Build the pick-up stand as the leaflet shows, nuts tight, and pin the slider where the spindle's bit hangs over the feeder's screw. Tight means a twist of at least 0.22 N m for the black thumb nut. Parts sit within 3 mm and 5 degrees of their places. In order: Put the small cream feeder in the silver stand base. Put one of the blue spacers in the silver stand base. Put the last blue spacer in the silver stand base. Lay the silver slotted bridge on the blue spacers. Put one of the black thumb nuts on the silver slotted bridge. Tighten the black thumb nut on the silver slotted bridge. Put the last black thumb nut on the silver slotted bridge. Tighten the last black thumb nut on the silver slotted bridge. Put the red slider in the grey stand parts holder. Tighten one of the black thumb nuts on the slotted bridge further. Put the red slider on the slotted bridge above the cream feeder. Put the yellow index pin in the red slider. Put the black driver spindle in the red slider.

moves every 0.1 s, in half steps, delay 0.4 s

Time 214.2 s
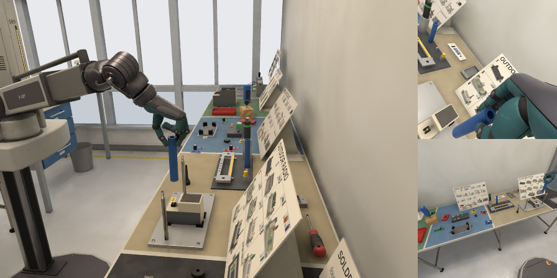C520 R472574441501600501598499522016t514530622i523560622m506562623r492528564l483531557e425530444

hold
R502500499
hold
R502502499
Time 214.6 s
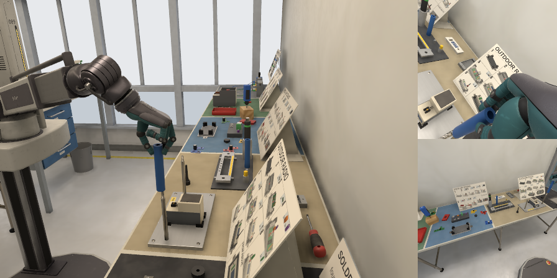C520 R468576434500600500598500521016t514531622i523560622m506562623r492528564l483531557e422532440

hold
hold
hold
R501500502t501511497
R501500504500500497500
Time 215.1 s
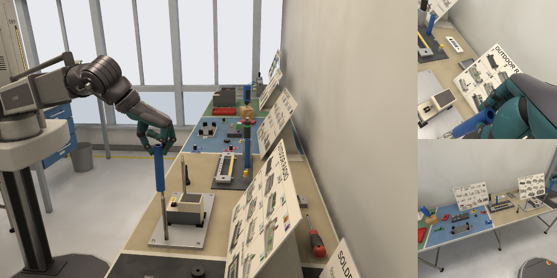C520 R468576434500600500598500521016t514531622i523560622m506562623r492528564l483531557e422532440

R501502504501500494500
R502506503
R503510500
R502510499
R500510500
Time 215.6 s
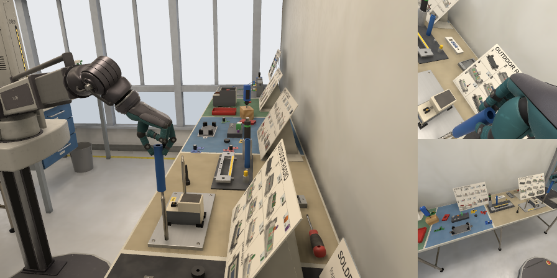C520 R468577435502600500598498521016t515530622i523560622m506562623r492528564l483531557e421533440

R500510500
R501510502
R502510499
R502510499
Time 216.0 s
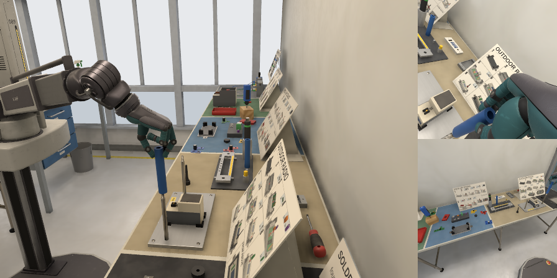C520 R468579435503600500598497521016t515530622i523560622m506562623r492528564l483531557e421535440

R502510499
R501510502
R501510502
R502510499
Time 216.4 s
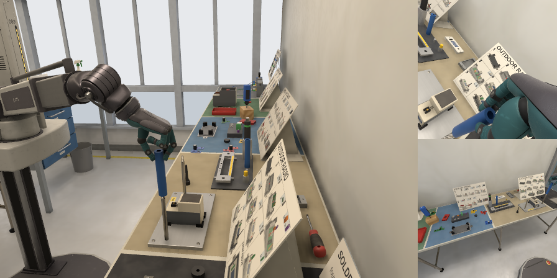C520 R468581435503600500598497521016t515530622i523560622m506562623r492528564l483531557e421537440

R502510499
R500510500
R501510502
R503510500
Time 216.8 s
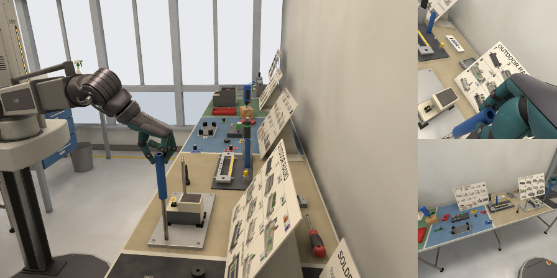C520 R468583435503600500598497521016t515530622i523560622m506562623r492528564l483531557e421538441

R503510500
R500508500
Rm500491496
hold
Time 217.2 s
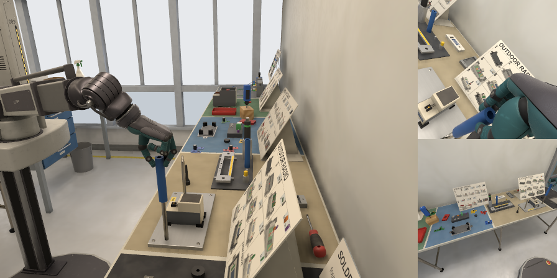C520 R468585435503600500598497521016t515530622i523560622m506562623r492528564l483531557e421540441

hold
hold
hold
hold
hold
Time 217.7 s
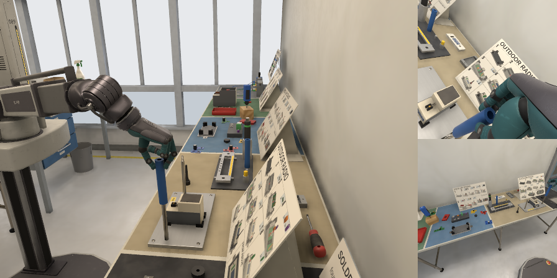C520 R468587435503600500598497521016t515530622i523560622m506562623r492528564l483531557e421541441

R501512502
R501528502
R503550500
R502566499
R500580500
R500584500
R500582500
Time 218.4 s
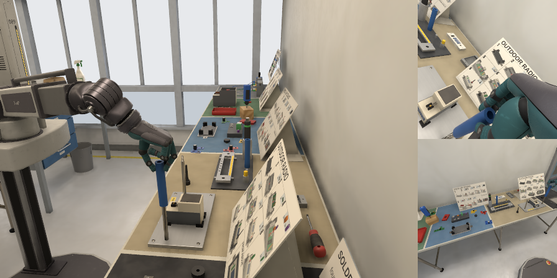C520 R468592435503600500598497521016t515530622i523560622m506562623r492528564l483531557e421546441

R500570500
R500550500
R501532502
R501516502
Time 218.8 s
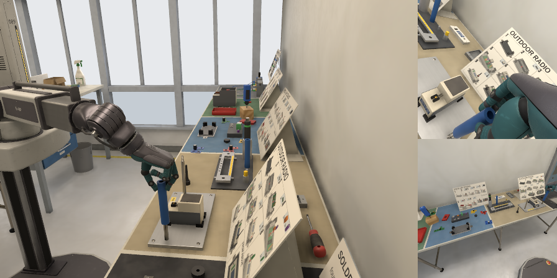C520 R468607435503600501598497521016t515530622i523560622m506562623r492528564l483531557e421560441

hold
hold
Rt501506498i500498499m500496498r500500499
Rt500499500i500499500m500499500r500500501
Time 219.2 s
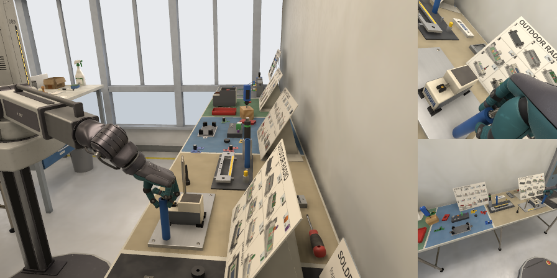C520 R468617435503600501598497521016t515530622i523560622m506562623r492528564l483531557e421567441

Ri500501500m500501500r499500500
Rr500500499
Rt500499500i500501500m500501500r500500499
Ri500502500
Rt500495500i500505500m500505500r500500501l500500501
Rt500493500i500509500m500510499r500500504l500500502
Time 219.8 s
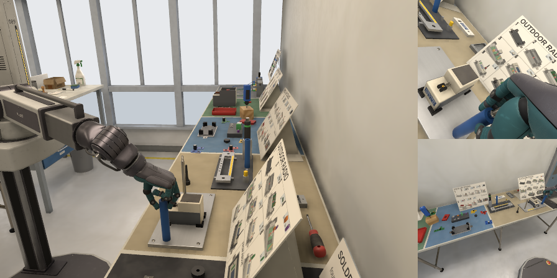C520 R468617435503600500598497521019t515528622i524562623m506564623r492528565l483531557e421567441

Rt500495500i500508500m500508500r499502509l500500509
Rm500504500l500500506
Ri500502500r500501504l499501509
Rt501500500i500501500r500501503
R502486499t501498500i500503500m501502500r500501503l500502505
R502460499t500496500i500505500m501504500r499501503l500501502
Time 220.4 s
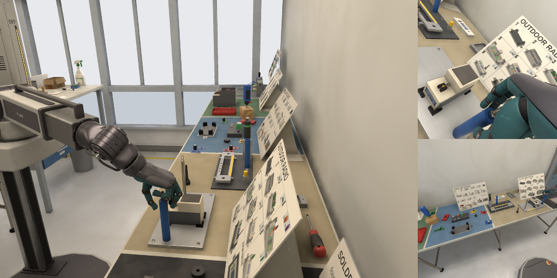C520 R468617435503600500598497521034t514522622i524571623m506573623r492529572l483531563e421567441

R503436500t500496500l500501502
R502420503m500502500
R512426516t501500500
R527450542t500501500
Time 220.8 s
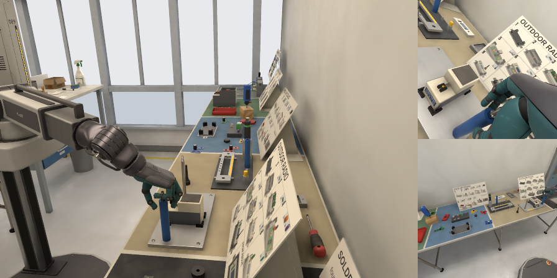C520 R468615435503600500598497521037t515521622i524573623m506574623r492531577l482532569e421564441

R546478573500500503500i500499500m500499500
R559496598
R566504610
R568508614
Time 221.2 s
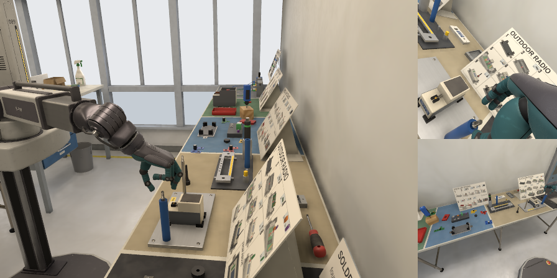C520 R469600437503600500598497521043t515519622i524577623m506577623r491531578l481532570e423552444

R571510614
R571512614
R569512615
R567510612
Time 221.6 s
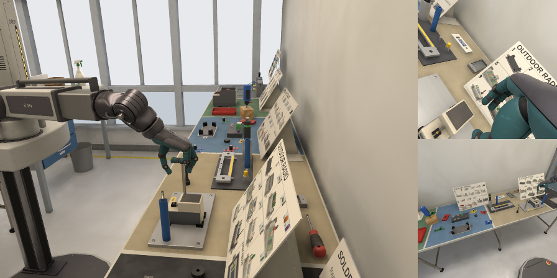C520 R483599461501600500598499521041t515519622i524576623m506576623r491531578l481532570e434552463

R568510614
R568510614500500500500
R570510612
R570508612
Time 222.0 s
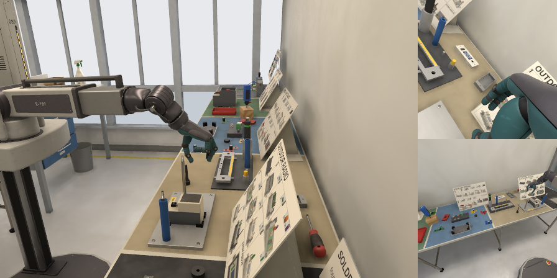C520 R496601482501600500598499521041t515519622i524576623m506576623r491531578l481532570e447553483

R570508612
R568510614
R568510614501500502500
R568510614
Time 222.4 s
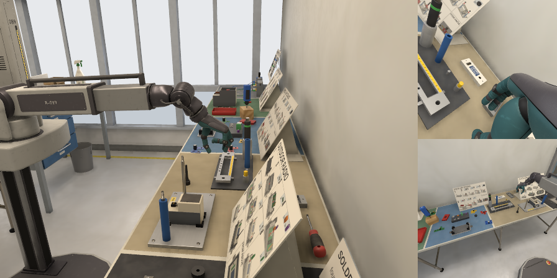C520 R512603509500600499598500521041t515519622i524576623m506576623r491531578l481532570e461555503

R568510611
R567510609
R559508598
R549506580
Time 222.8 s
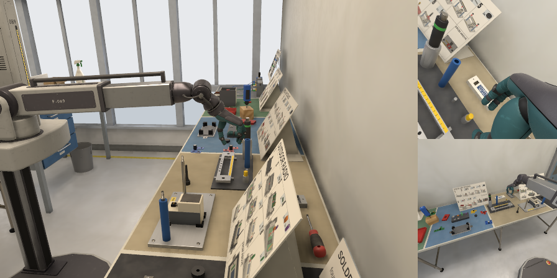C520 R525605530499600499598501520041t515519622i524576623m506576623r491531578l481532570e476556523

R531504551
R513500522
hold
hold
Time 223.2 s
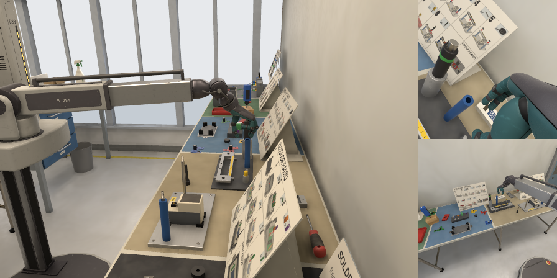C520 R538607552499600499598501520041t515519622i524576623m506576623r491531578l481532570e489558542

hold
R500500497
hold
R501500494
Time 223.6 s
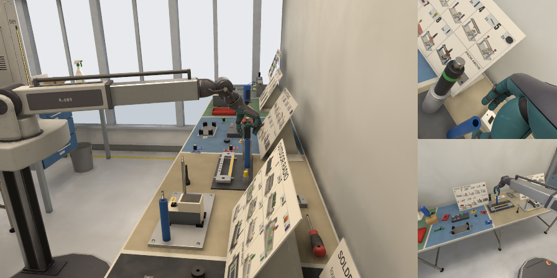C520 R541607557499600500598501520041t515519622i524576623m506576623r491531578l481532570e490558544

hold
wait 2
R499526498
R497552500502500499500t500501500i500498500m500498500
R497556500t500503500l501500500
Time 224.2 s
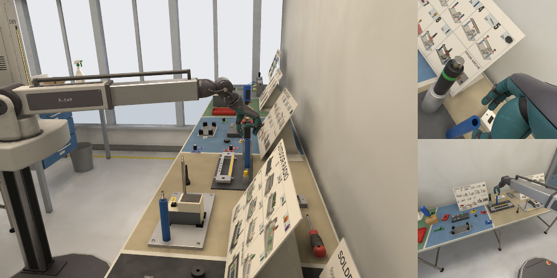C520 R541608557500600500598500521041t515519622i524576623m506576623r491531578l481532570e490558544

R499542498t501508499i500496500m500496499r500499497l501499498
R498522497t500501500i500499500m500499500r501500500l501500501
hold
R500500497r500500501
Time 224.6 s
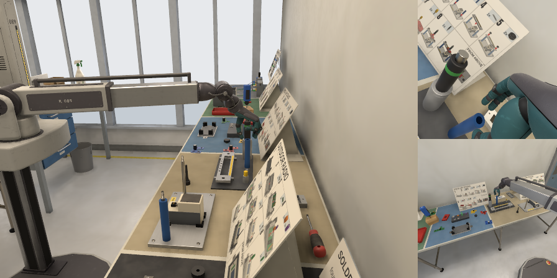C520 R541616557500600500598500521039t515520622i524574623m506574623r491531578l481532570e490565544

Rt500501500i500498500m500498500
Rt500505500i500495500m500495500
Rm500495500r500500499
Rt500504500i500495500m500495500
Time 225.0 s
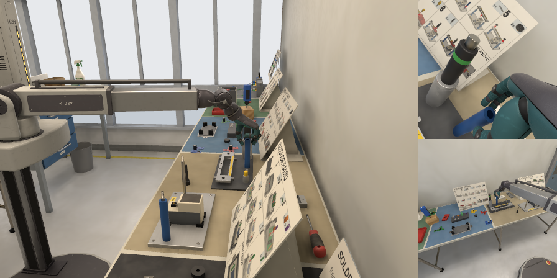C520 R541619557500600500598500521036t515522622i524573623m506573623r492531578l482532571e489568544

Rt500504500i500495500m500495500
Rt500504500i500495500m500495500
Rt500504500i500495500m500495500
Rt500504500i500495499m500495500
